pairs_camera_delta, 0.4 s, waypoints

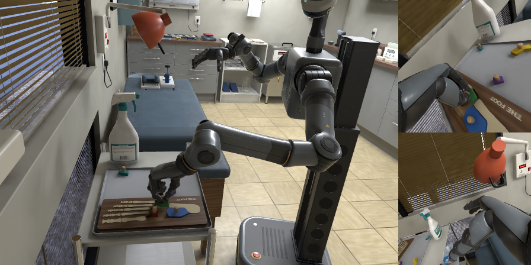R 33 -296 1386, -38 78 -49, -92 -33 19, 96, tips 17 -13 122, 29 106 124, 6 107 125, -18 107 121. L -103 183 911, -14 90 42, 95 24 -20, 1, tips 17 -38 124, 24 -57 125, 6 -53 124, -14 -43 56. Camera 1414, 6 -91 -40

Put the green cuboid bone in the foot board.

L: position x=-1 y=+1 z=+1 rotation rx=-0.5 ry=-0.3 rz=-0.7 grip=-1 thumb thumb_x=+2 thumb_y=-13 thumb_z=-4 index index_x=-1 index_y=+9 index_z=-3 middle middle_x=+0 middle_y=+5 middle_z=-3 ring ring_x=+0 ring_y=+0 ring_z=+0
